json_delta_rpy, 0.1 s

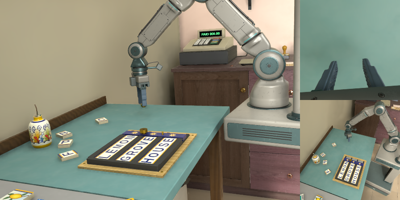R 556 144 70, 0 0 -100, -75 66 0, 46. Base. Camera -225 1309 398, 52 -82 -22, -85 -52 -8

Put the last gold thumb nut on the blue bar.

{"arm": {"position": {"x": 14.5, "y": -22.0, "z": 0.1}, "rotation": {"roll": 0.1, "pitch": 0.2, "yaw": 7.7}}}
